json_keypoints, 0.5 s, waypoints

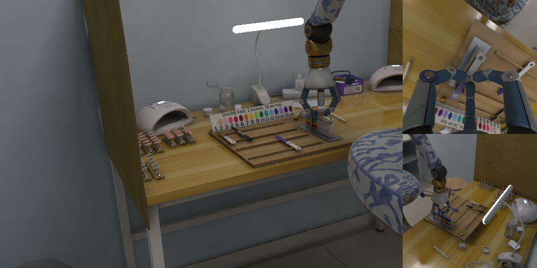R 471 58 69, 0 -4 -100, -9 100 -4, 13, tips 0 -15 133, 12 8 132, -12 8 132. Base. Camera -647 690 477, 92 -22 -33, -26 -96 -8
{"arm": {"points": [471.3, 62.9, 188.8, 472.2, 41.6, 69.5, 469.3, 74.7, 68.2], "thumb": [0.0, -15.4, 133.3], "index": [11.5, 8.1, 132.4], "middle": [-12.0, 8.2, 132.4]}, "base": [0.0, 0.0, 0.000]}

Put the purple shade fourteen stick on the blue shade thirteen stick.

{"arm": {"points": [471.2, 62.9, 176.8, 472.0, 43.5, 57.5, 469.5, 72.8, 56.3], "thumb": [0.0, -12.9, 131.8], "index": [10.5, 7.1, 131.4], "middle": [-11.2, 6.5, 131.5]}, "base": [0.6, -0.2, 0.000]}
